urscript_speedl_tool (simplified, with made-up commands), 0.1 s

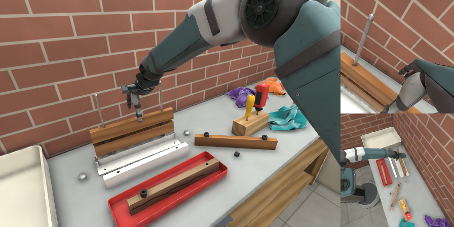R -150 337 633, -13 99 0, -50 -6 87, 71, tips 15 -12 123, 15 104 124, 6 43 74. Base. Camera 527, -1 48 88, 100 3 0

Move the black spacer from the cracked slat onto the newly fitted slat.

speedl(in_tool([0.048, -0.120, -0.054, -0.02, -0.19, -0.36]), a=5)
rq_move(135)
set_thumb([0.000, 0.000, 0.000])
set_index([0.000, -0.012, 0.000])
set_middle([0.000, 0.000, 0.000])
set_base([0.000, 0.000, 0.00])
